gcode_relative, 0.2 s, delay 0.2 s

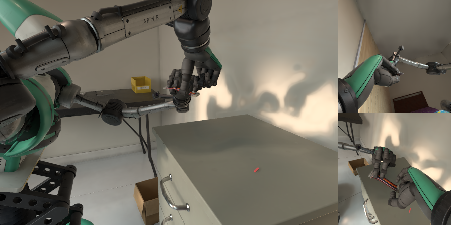R 540 -269 153, -11 14 -98, 81 58 -1, 17, tips 17 24 107, 17 69 108, 6 43 72, -10 40 62, -22 40 57. L 510 -213 167, -50 -87 -5, -9 11 -99, 0, tips 15 -39 125, 24 -51 126, 7 -54 126, -9 -41 61, -21 -40 55. Camera 327 -725 263, 30 91 -30, 95 -32 -2

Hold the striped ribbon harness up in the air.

T1 G91 G1 X-1.0 Y0.5 Z3.5 A0.0 B0.0 C0.0 S17.6
T1 M100 (ring) 0.0 0.0 1.3
T1 M100 (little) 0.9 -1.0 0.8
